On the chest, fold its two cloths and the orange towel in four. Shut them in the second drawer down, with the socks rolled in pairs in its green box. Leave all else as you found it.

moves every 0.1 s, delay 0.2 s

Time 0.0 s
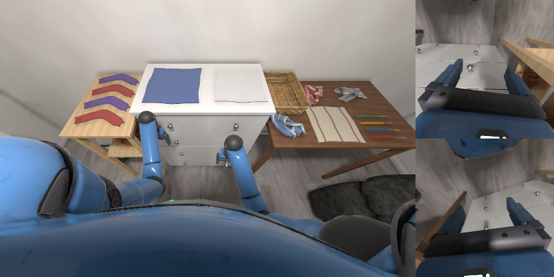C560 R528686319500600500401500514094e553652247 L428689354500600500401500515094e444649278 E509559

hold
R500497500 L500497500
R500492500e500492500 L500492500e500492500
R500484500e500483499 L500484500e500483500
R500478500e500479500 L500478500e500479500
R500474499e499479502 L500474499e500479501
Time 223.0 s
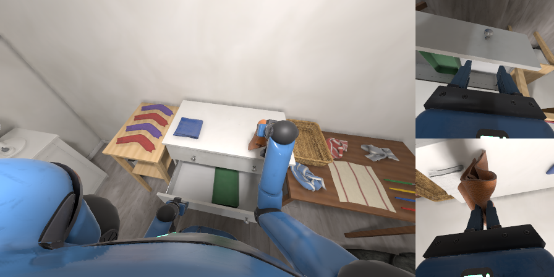C552 R564624358511573567401499517013e557646272 L463713303510591541402501520058e436639204 E511552

R481505480502497500500 L507472536503499500500
R482506481502497500500 L508471535502500500500
R483507483501497500500 L508470532503500500500
R484508485500497500500 L508468529504500499500
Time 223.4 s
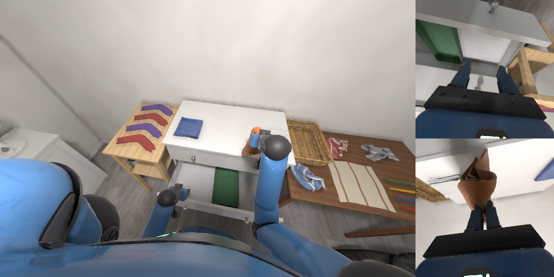C552 R556626348509571570401499514013e554650262 L466700317510589545402502519058e440645214 E511552

R485512486498498500500 L508467527504500499500
R487516486496499500500 L508467526504500499500
R487520486495500501500 L508467526505500499500
R488523487494500501500 L508467526505500499500
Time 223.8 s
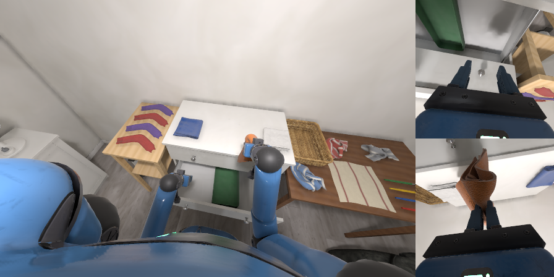C552 R549630341508571570401499512013e553652253 L470686331511586549402501519058e443650226 E511552

R489526488494500501500 L508465526504500499500
R489528489494500501500 L508465525504500499500
R491528491494500501500 L508465524504500499500
R492528492494500501500 L507465522504500499500
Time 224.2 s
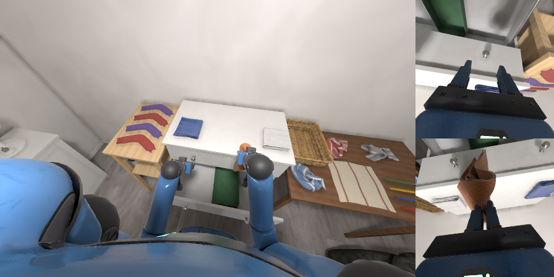C552 R543640335508577564401499513013e553654246 L473670342512583555402502519058e447654240 E511552

R493527493492500501500 L507464522504500499500
R494527494490501502500 L508463521504500500500
R495527495490501502500 L508463521504500500500
R495527495490501502500 L508463520504500499500
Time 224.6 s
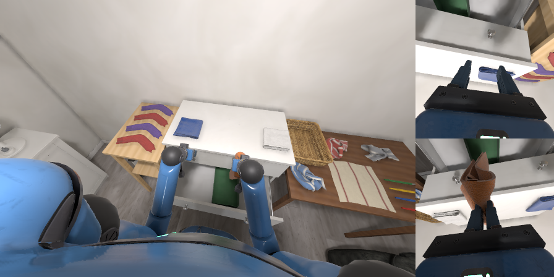C552 R540653332508583555401500514013e554655240 L476655353513579560402502520058e451655255 E511552

R495528495489501502500 L508462519505500499500
R496528495489502502500 L508462518505500499500
R497524496491502502500 L506467514503500499500
R498517498493501502500 L505475510502500499500
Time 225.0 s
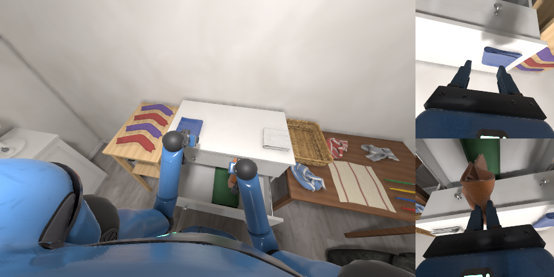C552 R537666329506591541401500517013e554655241 L480638362514575565402501520058e456653272 E511552

R499510499496500501500 L503485506
R500503499
hold
hold
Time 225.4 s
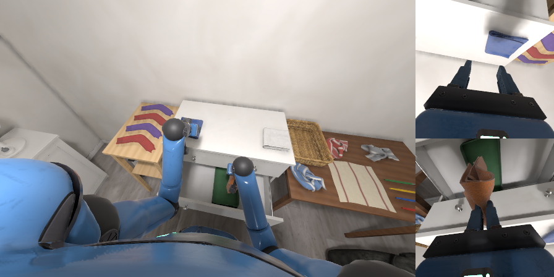C552 R536674328505595531402499518013e554654242 L482627366515572567402502520058e460650283 E511552

R500500499500501500500
R500500500
hold
hold
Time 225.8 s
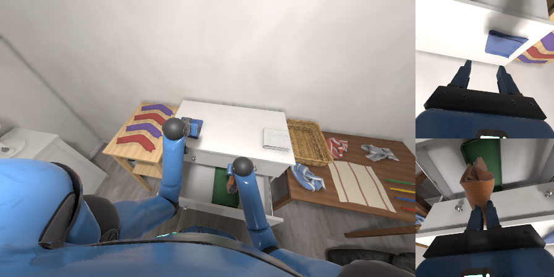C552 R537674328506595531402500519013e554654242 L482627367515572568402502520058e460650283 E511552

hold
hold
B500504500
B500513500
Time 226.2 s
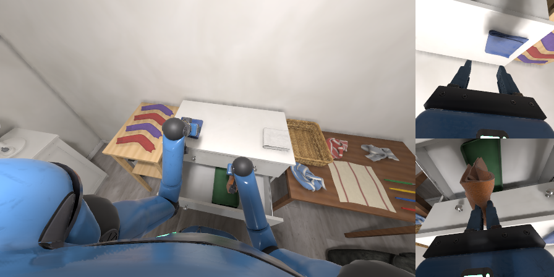C552 R537674328506595531402500519013e554654242 L482627367515572568402502520058e460650283 E511552

B500524501
B500534501
B500543501
B499549501
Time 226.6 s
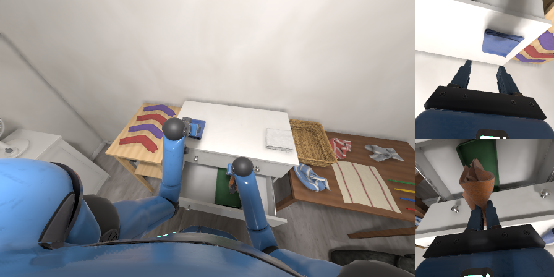C552 R536674328505595531402499519013e553654242 L482626367514572568402501520058e460650283 E511552

B499550501
B500548500
B500543500
B500536501
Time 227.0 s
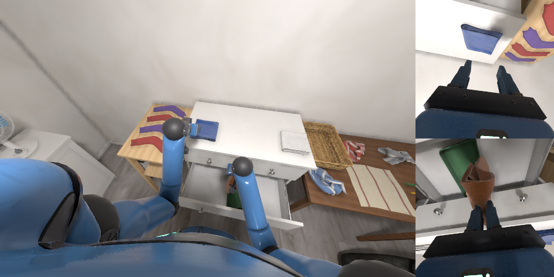C552 R537674328506595531402500519013e555654242 L483627367515572568402502520058e461650283 E511552

B500526501
B500515500
hold
hold
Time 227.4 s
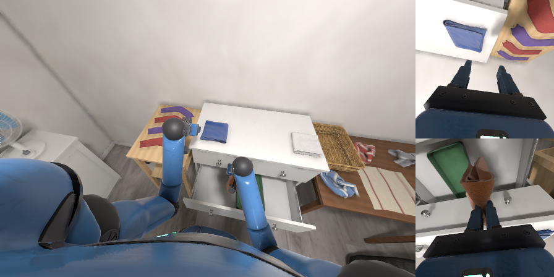C552 R537674328506595531402500519013e556654241 L483627366515572568402502520058e462650282 E511552

hold
hold
hold
hold
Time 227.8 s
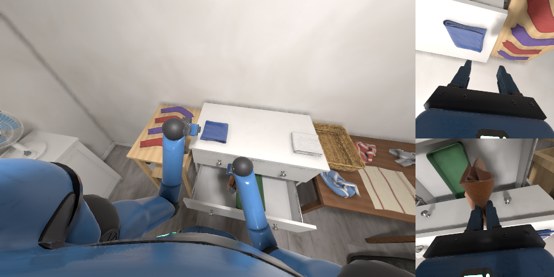C552 R536674328505595531402499519013e552654242 L482626367515572568402502520058e459650283 E511552

hold
hold
hold
hold
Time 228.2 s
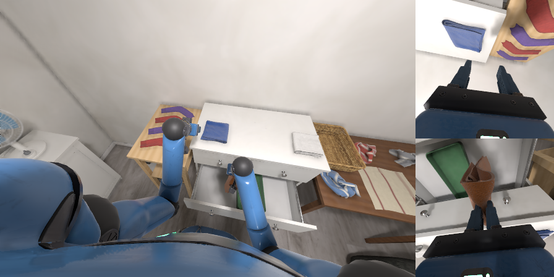C552 R537674328506595531402500519013e554654242 L482627366515572568402502520058e460650283 E511552

hold
R499502500 L499502500
R499507500e500508500 L499507500e500508500
R500514500e500516501 L500514500e500516501
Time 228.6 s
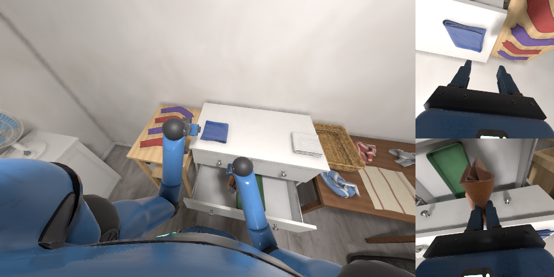C552 R536674328506595531402500519013e553654242 L482627367515572568402502520058e460650283 E511552

R501520500e500520500 L501520500e500520500
R500525500e501520498 L501525500e499522495
R500524500e501520498 L500525500e498522495
R500520500e500520499 L499521499e499520498
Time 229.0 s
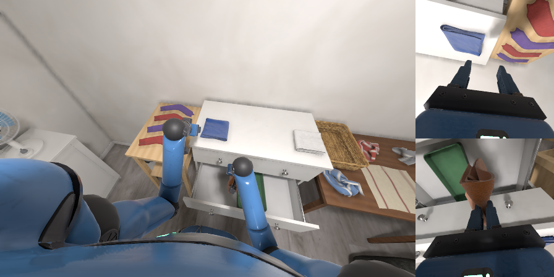C552 R537675328506595531402500519013e554653242 L482627367515572568402502520058e460649283 E511552

R500518499e500520500 L499519499e500520500
R500518499e500520500 L500518500e500520502
R500519500e500520500 L500519500e500520501
R500519500e500520500 L500519500e500520500
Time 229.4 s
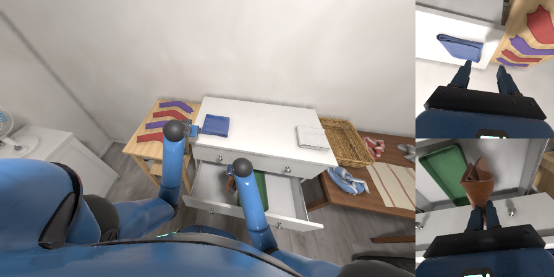C552 R537676328506595531402500519013e554653241 L482628366515572568402502520058e459649281 E511552

R500519500e500520500 L500519500e500520500
R500519500e500520500 L500519500e500520501
R500516500e499520502 L500516500e501519503
R500509500e499516503 L500510500e502514506
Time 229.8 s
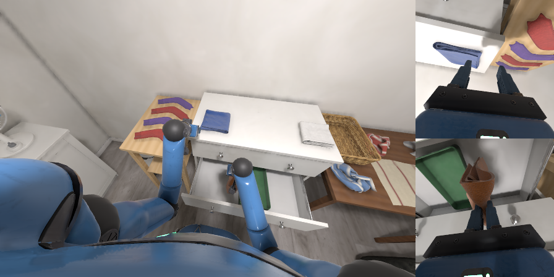C552 R537676328506595531402500519013e554653241 L482628367515572568402502520058e459649281 E511552

R500503500
hold
L500499499
hold
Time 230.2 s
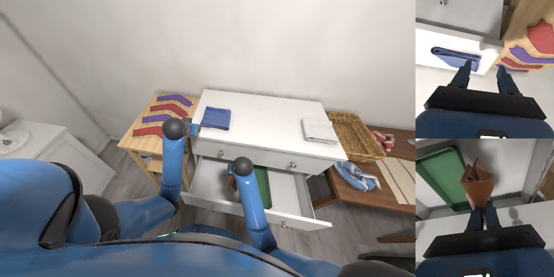C552 R537674328506595531402500519013e554654242 L482626367515572568402502520058e460650283 E511552

hold
hold
hold
hold
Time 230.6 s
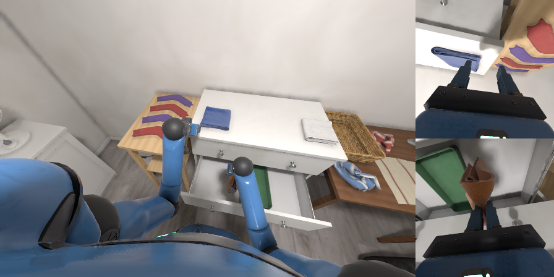C552 R537674328506595531402500519013e554654242 L482627366515572568402502520058e460650283 E511552

hold
hold
hold
R504503500499500500500
R510508501497500501500
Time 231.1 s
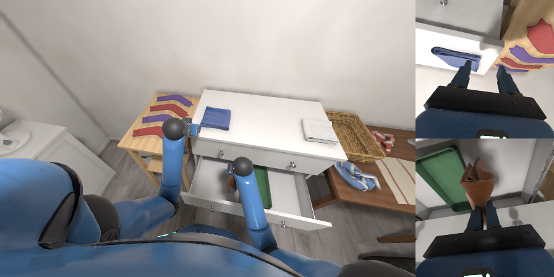C552 R537674328506595531402500519013e554654242 L482627367515572568402502520058e460650283 E511552

R514514502495500501500
R515517502494501501500
R512520502494501501500
R507522503494500501500
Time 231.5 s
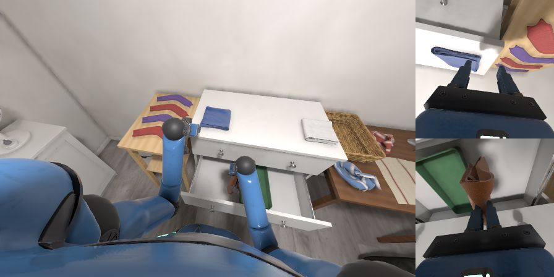C552 R540678329505596526402500519013e554654243 L482627367515572568402502520058e460650283 E511552

R504524504495500501500
R502524503496500501500
R498523502497500500500
R493520502498501500500
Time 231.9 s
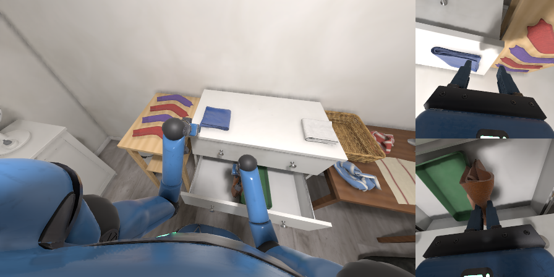C552 R544688330504598517402500519013e554654245 L482627366515572568402502520058e460650283 E511552

R486518503498501499500
R480516505498500499500
R480516505498500499500
R481516504498500498500
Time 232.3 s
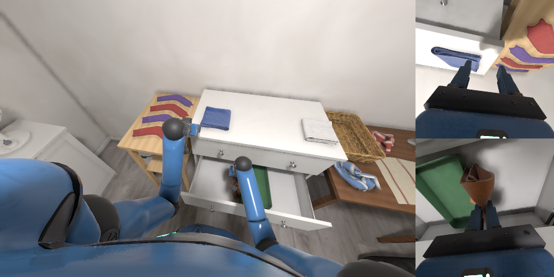C552 R540698332505599513402502520013e553654248 L482627367515572568402502520058e460650283 E511552

R482516504498500498500
R482517504499501498500
R483517503499501498500
R483517503
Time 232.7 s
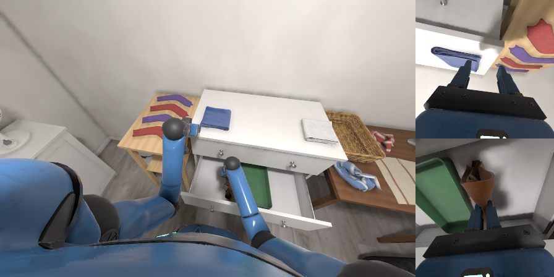C552 R532705333507599510402505520013e551653251 L482627366515572568402502520058e460650283 E511552

R483517503499500498500
R483518503
R483518503500500498500
R484518503500501498500
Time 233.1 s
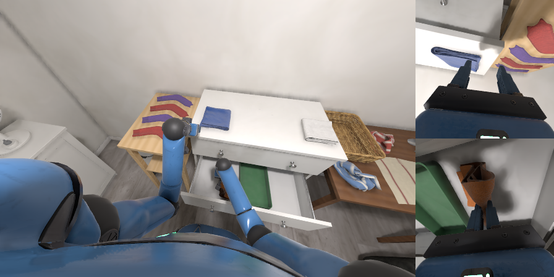C552 R525713335510599509402508520013e548652256 L482627367515572568402502520058e460650283 E511552

R485518503499501497500
R486519502499500497500
R485519502500500498500 L500500500
R486519503500500497500
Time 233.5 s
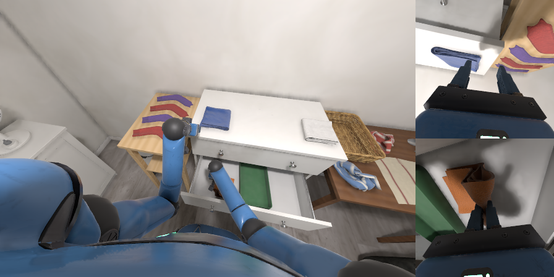C552 R518722336514599508403512521013e543649261 L482627367515572568402502520058e460650283 E511552

R487520503499500497500
R487519503499501497500
R489515502500501497500
R493511501500500497500
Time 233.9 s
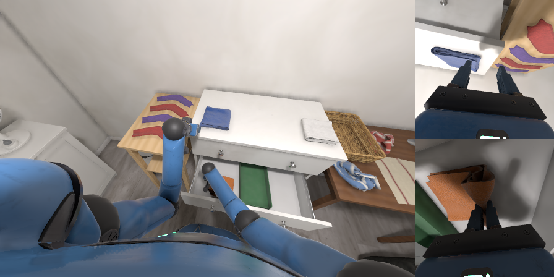C552 R511731338517598507403516521013e537646268 L482627367515572568402502520058e460650283 E511552

R497507499
hold
hold
hold
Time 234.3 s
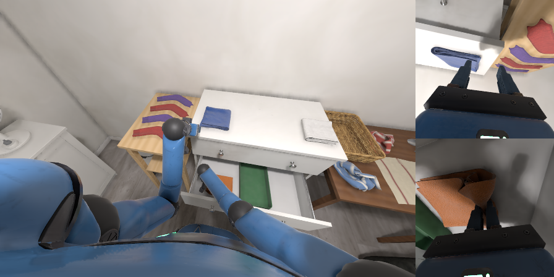C552 R508736339521598507404519521013e532641274 L482627367515572568402502520058e460650283 E511552

R499504499499500501500
R498507499499500502513
R498507500500500503500
R497505500500500505529
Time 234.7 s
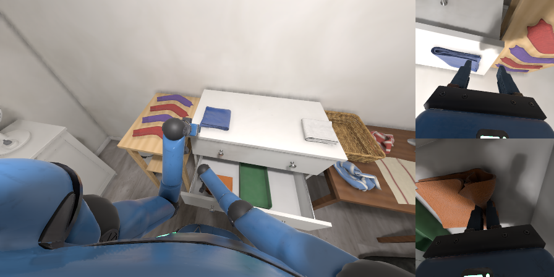C552 R507737339520598507404518521013e532641274 L482627367515572568402502520058e460650283 E511552

R495505500500499505500
R494504501501499505533
R493500501501500505500
R494499500501500505509
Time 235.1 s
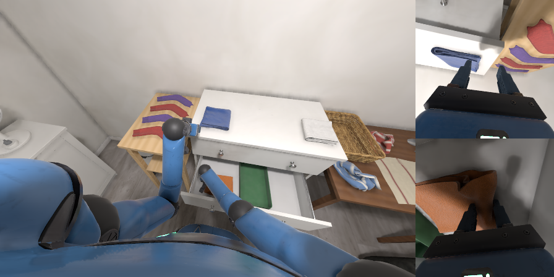C552 R505738339514599507403512520046e532641274 L482627367515572568402502520058e460650283 E511552

R495496500501500504500
R497492500500500503500
R497483501501499503500
R499475501502499502500
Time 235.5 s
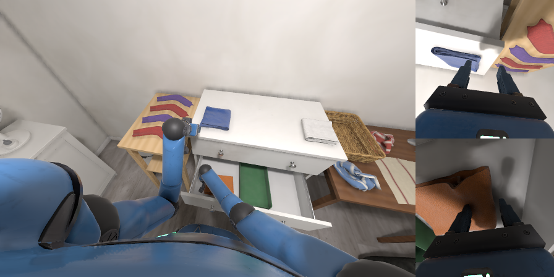C552 R503736339508599509402507520062e533643273 L482627367515572568402502520058e460650283 E511552

R501474500502500501500
R502474499502500501497
R505468499503500501497
R508461499504500501500
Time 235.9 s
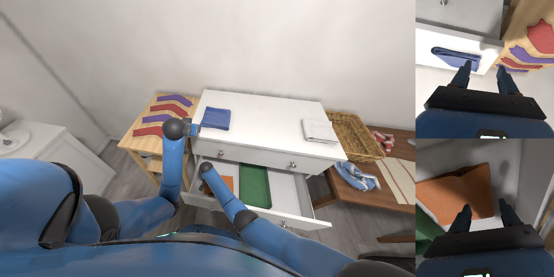C552 R502726339505599511402503520062e537646267 L482627367515572568402502520058e460650283 E511552

R511460498504500501500
R514463497504500501500
R519466496504500500500
R525468496504500498500
